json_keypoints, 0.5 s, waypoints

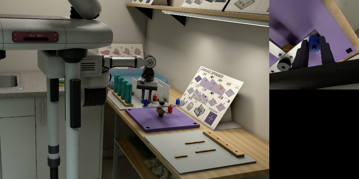R 644 253 116, 0 0 -100, -83 56 0, 22. Base. Camera -192 -1187 644, 45 85 -27, 89 -45 6
{"arm": {"points": [644.8, 253.6, 236.0, 661.9, 241.6, 115.9, 626.8, 265.2, 116.0]}, "base": [0.0, 0.0, 0.000]}

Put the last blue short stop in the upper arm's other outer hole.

{"arm": {"points": [644.7, 253.8, 230.9, 667.7, 237.9, 110.8, 620.9, 269.3, 110.9]}, "base": [-0.1, -0.3, 0.000]}
